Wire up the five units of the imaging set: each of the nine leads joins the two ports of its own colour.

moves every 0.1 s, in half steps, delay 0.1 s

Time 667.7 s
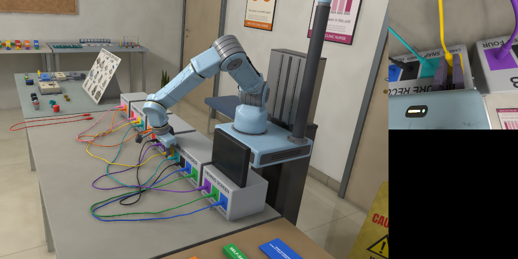C522 R484645550523596513451500587011e533541534

R496500499500502500513
hold
hold
hold
hold
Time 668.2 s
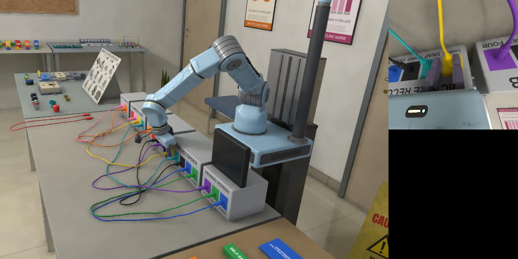C522 R484645549523596513451500587025e533542534

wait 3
R498492500
R492484501
R475478507
R457478513
R442486521
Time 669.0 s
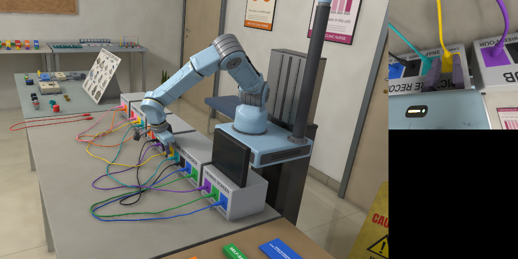C522 R480641550523596513451500587025e530540536

R435494526500502500500
R439498526
R452500520
R470500514
R481502508500502502500
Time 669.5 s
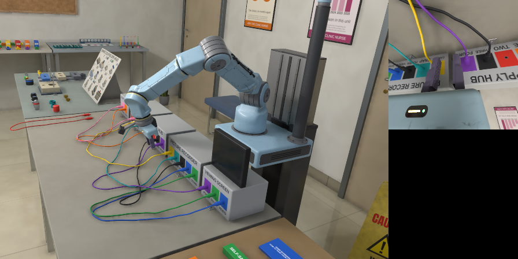C522 R465640557523596512452500588025e519544541

R492500503
hold
hold
hold
B500498500
B500492500
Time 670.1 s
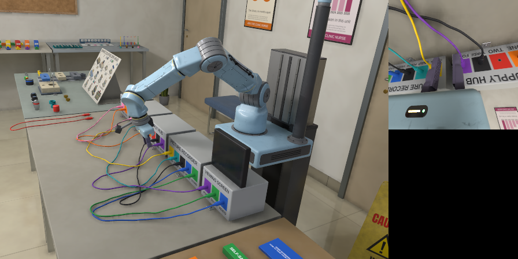C522 R463640557523597512453500588025e519545541

B500483500
B500474500
B500466500
B500458500
B499451500
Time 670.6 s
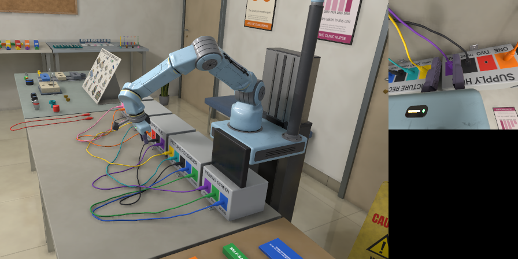C522 R457640568523597512453500588025e511545554

B499445500
B500441499
B500438499
B500436500
B500435500
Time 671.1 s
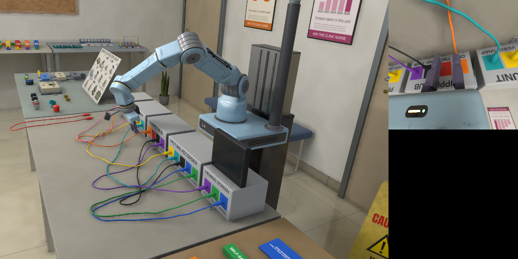C522 R441640597523597512453500588025e495545583

B500434500
B500435500
B500438500
B500441500
B500446499
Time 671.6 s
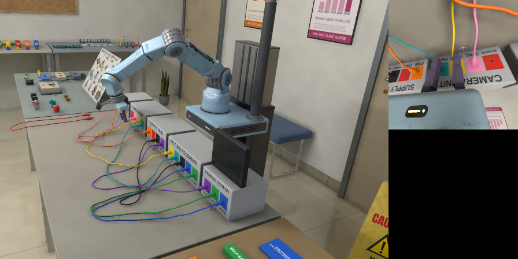C522 R424640628523597512453500588025e478545614

B500451499
B500459500
B500466500
B500474500
B500483500
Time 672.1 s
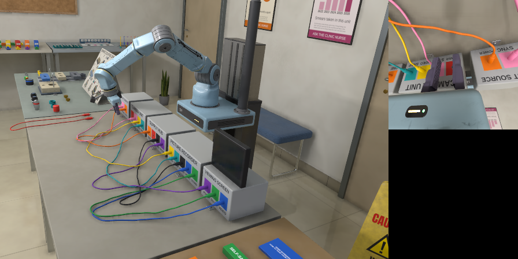C522 R412640649523597512453500588025e467545633

B500491500
hold
hold
R498500500
R490500499
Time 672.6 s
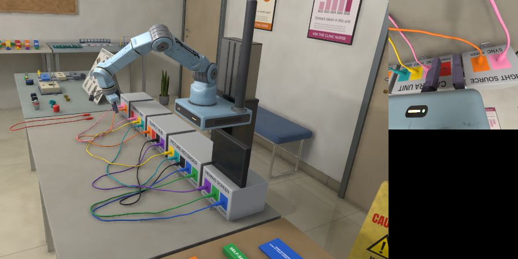C522 R410640651523597512453500588025e466545635

R476500501
R456502500
R434502500500502500500
R413502501
R400502503500502500500
